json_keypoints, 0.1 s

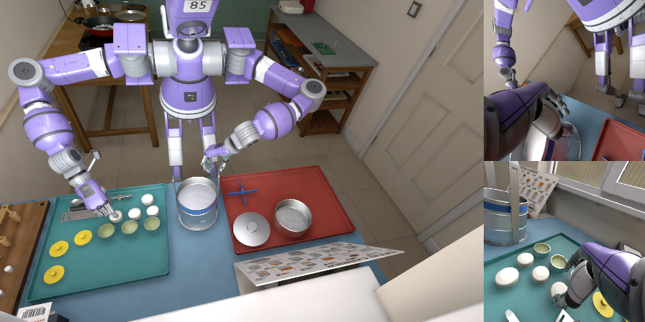R 437 -314 68, -3 28 -96, 94 34 7, 33, tips 15 14 124, 15 80 125, 6 43 75, -10 40 66. L 366 64 151, 13 -5 -99, 50 86 3, 20, tips 15 -29 124, 21 -64 126, 4 -64 125, -13 -65 122. Base. Camera 990 -51 879, -65 22 -73, 22 97 10
{"right": {"points": [440.8, -347.6, 183.5, 412.5, -323.2, 66.5, 462.1, -304.9, 70.3], "thumb": [14.8, 13.6, 123.9], "index": [14.8, 79.9, 125.4], "middle": [6.2, 43.3, 74.6], "ring": [-10.0, 40.4, 66.0]}, "left": {"points": [350.3, 69.6, 270.2, 375.9, 81.3, 151.9, 355.9, 46.9, 150.8], "thumb": [15.4, -29.5, 124.5], "index": [21.2, -64.1, 125.6], "middle": [4.0, -64.5, 125.2], "ring": [-13.0, -64.6, 121.6]}, "base": [0.0, 0.0, 0.000]}

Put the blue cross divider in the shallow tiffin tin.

{"right": {"points": [440.8, -347.6, 183.6, 412.5, -323.3, 66.6, 462.1, -305.1, 70.3], "index": [14.8, 80.1, 125.4], "ring": [-10.0, 40.4, 65.3]}, "left": {"points": [347.7, 104.7, 252.7, 374.1, 115.3, 134.4, 359.6, 78.4, 134.5], "thumb": [15.2, -29.7, 123.7], "index": [21.2, -64.0, 125.6], "middle": [4.2, -63.9, 125.1]}}
